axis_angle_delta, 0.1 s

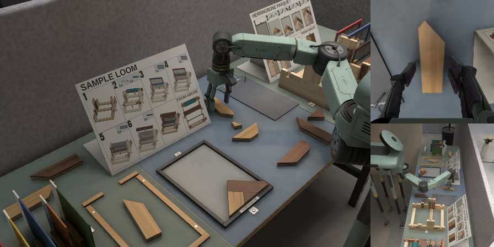R 760 -40 854, 0 0 -100, 21 98 0, 63. Base. Camera -23 865 1677, 58 -54 -62, -68 -73 0

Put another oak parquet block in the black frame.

position: 0.0 0.0 -0.3; rotation: 0.56 -0.81 0.19 0.1
